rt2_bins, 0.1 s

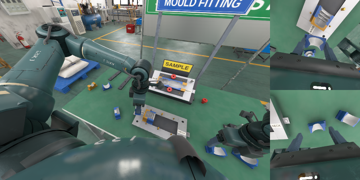R 329 -259 74, 0 1 -100, 16 -99 -1, 84. L 351 121 115, 0 1 -100, -95 -30 0, 56. Base. Head 24 46. Camera 103 33 498, 64 28 -72, 40 -91 0

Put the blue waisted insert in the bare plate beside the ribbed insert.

0 128 128 128 128 128 128 60 130 108 130 128 128 115 152 128 128 128 128 128
